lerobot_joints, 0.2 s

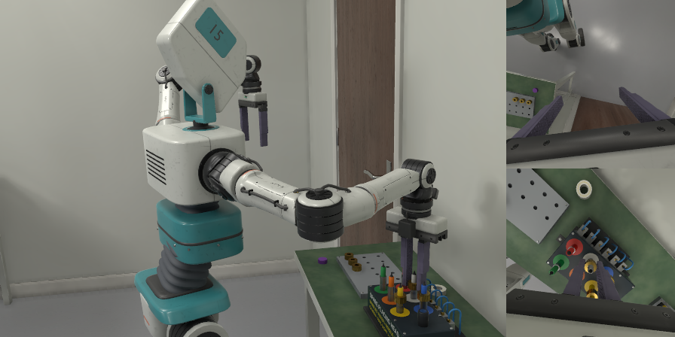R joints 38 86 -34 102 -92 95 2, 378 -493 109, 0 0 -100, 21 -98 0, 26. L joints -21 133 50 108 134 -95 46, 360 255 343, 0 0 -100, 0 100 0, 128. Torso joints 387. Base. Camera -417 -1294 652, 43 87 -23, 89 -45 -5
{"right_j1.pos": 37.9, "right_j2.pos": 85.9, "right_j3.pos": -34.2, "right_j4.pos": 102.2, "right_j5.pos": -92.2, "right_j6.pos": 94.5, "right_j7.pos": 2.3, "right_grip.pos": 20, "left_j1.pos": -21.3, "left_j2.pos": 132.6, "left_j3.pos": 49.9, "left_j4.pos": 107.7, "left_j5.pos": 133.7, "left_j6.pos": -94.8, "left_j7.pos": 46.1, "left_grip.pos": 100, "t1.pos": 387.1, "forward.pos": 0.0, "left.pos": 0.0, "turn_left.pos": 0.0}

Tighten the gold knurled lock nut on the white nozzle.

{"right_j1.pos": 37.7, "right_j2.pos": 86.1, "right_j3.pos": -34.1, "right_j4.pos": 102.2, "right_j5.pos": -92.1, "right_j6.pos": 94.3, "right_j7.pos": 11.6, "right_grip.pos": 13, "left_j1.pos": -21.3, "left_j2.pos": 132.6, "left_j3.pos": 49.9, "left_j4.pos": 107.7, "left_j5.pos": 133.7, "left_j6.pos": -94.8, "left_j7.pos": 46.1, "left_grip.pos": 100, "t1.pos": 387.1, "forward.pos": -0.1, "left.pos": 0.0, "turn_left.pos": 0.0}
